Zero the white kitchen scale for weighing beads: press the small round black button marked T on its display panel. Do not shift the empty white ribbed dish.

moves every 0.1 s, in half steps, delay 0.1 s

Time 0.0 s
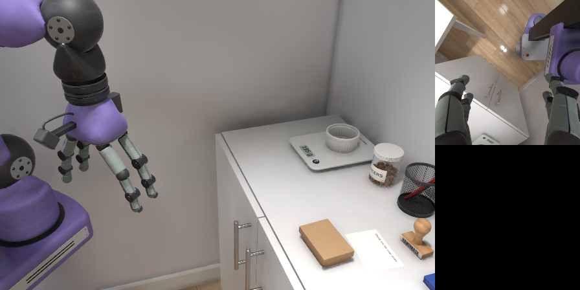C532 R458594373500600500414500550126t518426647i518574647m482574647r482426647e375532382

hold
Rt500508503i500496502m500496502r500504502
Rt500537510i500481507m500481507r500519507
Rt500569507i500458510m500458510r500542510
Rt500591489i500447507m500447507r500553507
Rt500577476i500451502m500451502r500549502
Rt500545478i500470499m500470499r500530499
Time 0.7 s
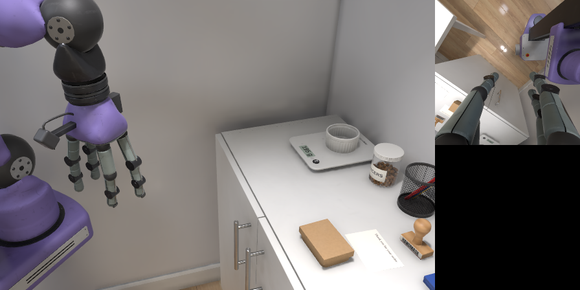C532 R458594373500600500414500550030t518493655i518539656m482539656r482461656e375532382

Ri500489499m500493500r500507500
Rt499515489i500481497m500498499r500502499
Rt495506495i500472488m500495492r500505492
Rt488491500i500473473m500492474r500508474
Rt484480501i500482457m500498458r500502458
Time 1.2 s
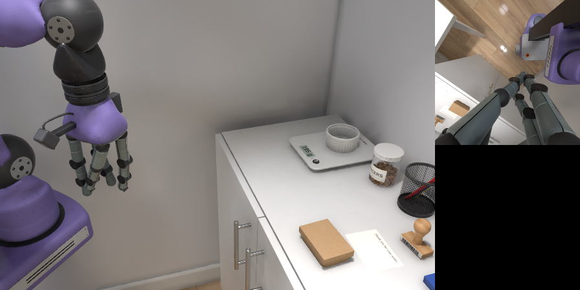C532 R458594373500600500414500550000t517521645i518528657m482510654r482490654e375532382

Rt486477502i500487458m500503463r500497463
Rt495487501m500505475r500495475
Rt498495500i500504491m500502492r500498492
Ri500502497m500503497r500497497
Ri500501498m500501498r500499498
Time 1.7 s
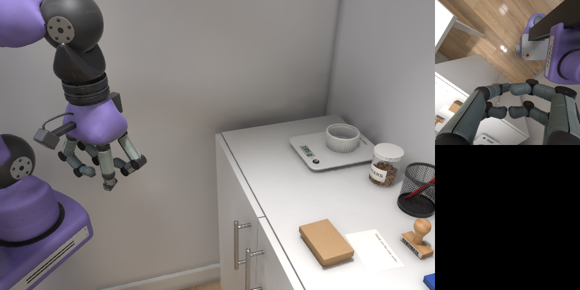C532 R458594373500600500414500550000t501499646i518512611m482510610r482490610e375532382

R509500509500502500500t499500500i500500498m500501498r500499498
R524502523502506498500
R542506538502508498500t500501500
R556508550504512497500t500502500i500499499
R568508563503514495500
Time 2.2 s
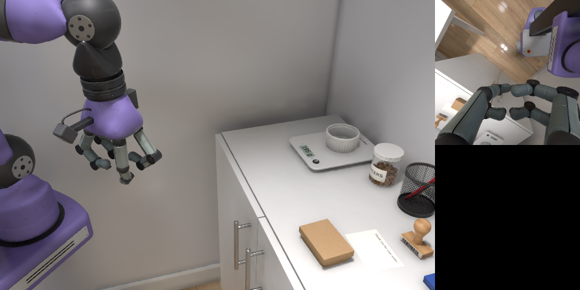C532 R464595380501600501416500555000t500499646i518512609m482511608r482489608e380530384

R573510568503516493500
R577510571503516493500
R577512571503516493500
R577512571505516493500
R577514569505516495500
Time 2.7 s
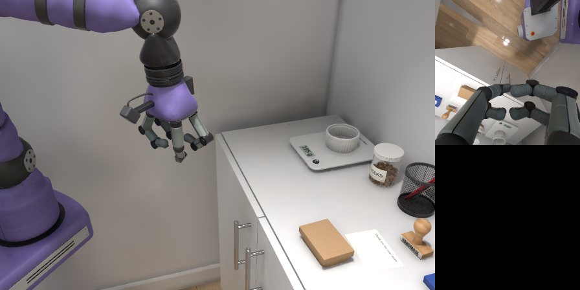C532 R483598397505600503425502566000t500500646i518511608m482511608r482489608e397526394

R577516569503516495500
R577516571503516493500
R577516571505516493500e573522503
R577518569505518493500
R577520569503516493500
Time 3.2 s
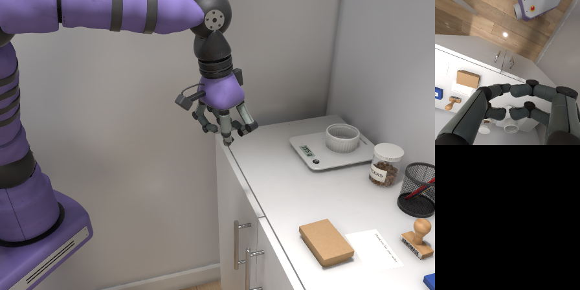C532 R507603419511599506437502578000t500500646i518511608m482511608r482489608e419532392

R575522568503516493500
R577524567503516493500
R575526568503516493500e572536536
R577530567505516493500e569538542
R574530566505516493500
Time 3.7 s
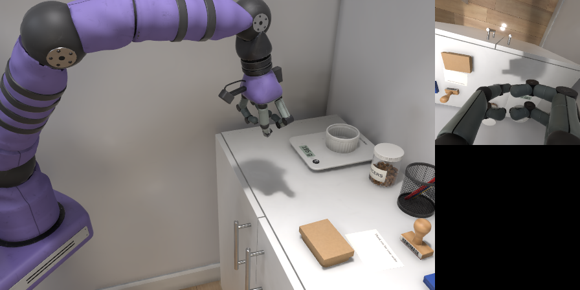C532 R529610438516598507451502587000t500500646i518511608m482511608r482489608e441542398

R574534564503516493500
R574538564503516493500e569562540
R574544560503516493500e567568541
R573552556503516493500e561574543
R564556551505516493500e551570545
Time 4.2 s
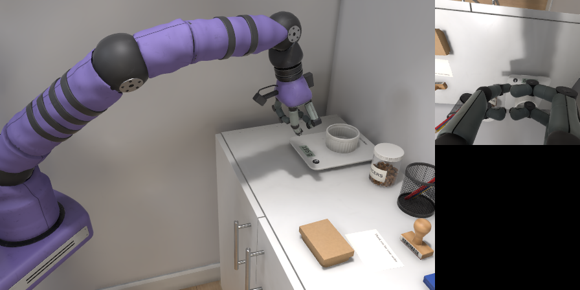C532 R550621456522597507465501594000t500500646i518511608m482511608r482489608e461558411

R555558540503514493500e538562541
R543552528503510493500e530554526
R531548518501506496500e523546517
R521540507502504498500
R513528506
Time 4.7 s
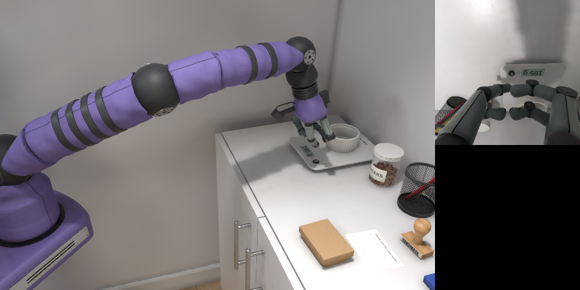C532 R562636465526596506475500597000t500500646i518511608m482511608r482489608e472576421

R506514501
R500506500
hold
hold
R500502502
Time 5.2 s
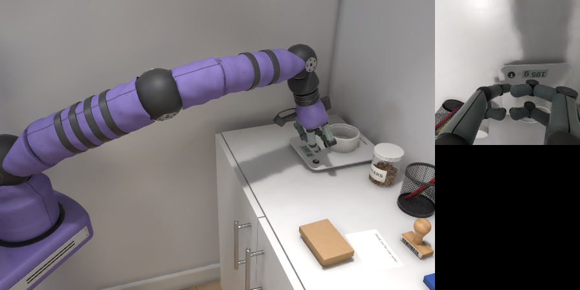C532 R564639465527596507476500597000t500500646i518511608m482511608r482489608e474579422

R501516506
R502530512
R501534510
R501530506
R500524502
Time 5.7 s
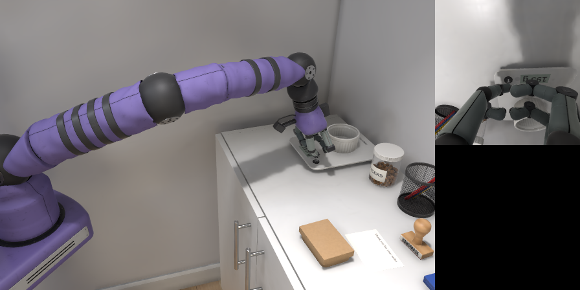C532 R564645467527596507475500597000t500500646i518511608m482511608r482489608e475581423

R498518500
R500510498
R500504500t500499501
hold
hold
R500484500t501498501
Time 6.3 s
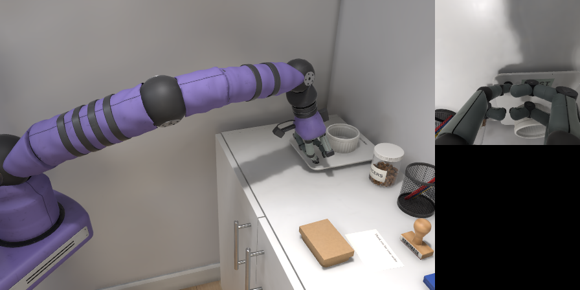C532 R564648467527596507476500597000t500501646i518511608m482511608r482489608e475582422

R498458500
R491424497
R483402496
R477394493t500501500
R473400494
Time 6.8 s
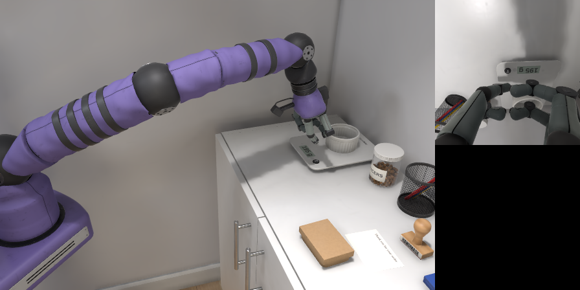C532 R562633467527596507475500597000t501499647i518511608m482511608r482489608e472576423

R475422494
R481448495
R491476497
R498492500
hold
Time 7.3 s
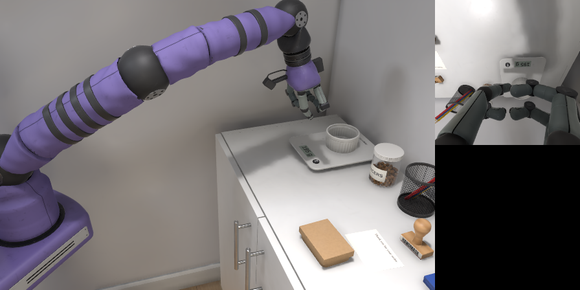C532 R557614466527596507475500597000t501500647i518511608m482511608r482489608e468567421

hold
hold
hold
hold
hold
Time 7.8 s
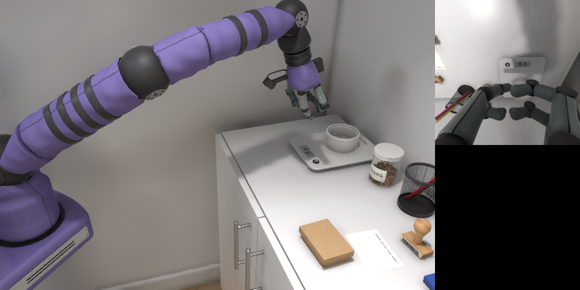C532 R557615466527596507475500597000t501500647i518511608m482511608r482489608e468568422

hold
hold
hold
hold
hold
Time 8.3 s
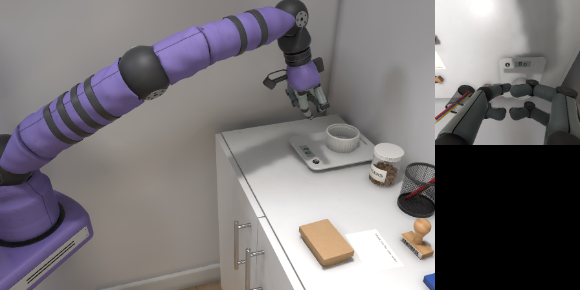C532 R557615466527596507475500597000t501500647i518511608m482511608r482489608e468568422

done
